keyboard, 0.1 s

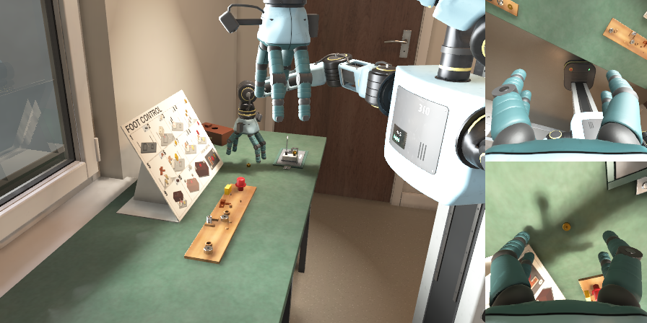R 22 561 1390, 0 100 0, 84 0 -54, 105, tips 19 -60 131, 19 61 131, -19 61 131, -19 -61 131. L 59 165 629, 0 100 0, -16 0 99, 112, tips 19 66 131, 19 -66 131, -19 -66 131, -19 66 131. Base. Camera 617, 1 39 92, 100 -2 0

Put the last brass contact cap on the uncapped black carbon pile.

R> a1 f4 e5 x19 thumb 0 5 0 index 0 -4 0 middle 0 -5 0 ring 0 4 0
